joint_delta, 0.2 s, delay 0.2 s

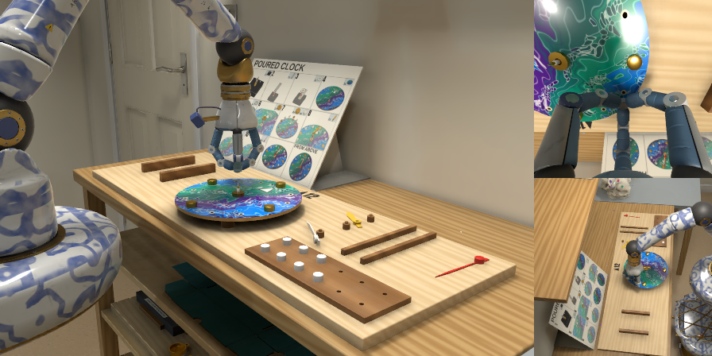R joints -16 31 -4 99 2 50 -49, 521 107 66, -1 0 -100, 50 87 -1, 8, tips 0 -12 132, 11 6 132, -10 6 131. Torso joints 491. Base. Camera -52 -783 355, 57 78 -28, 81 -59 -1

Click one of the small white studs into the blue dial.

R501518502509501473500492t500515488i480489481m519489481 B500500500
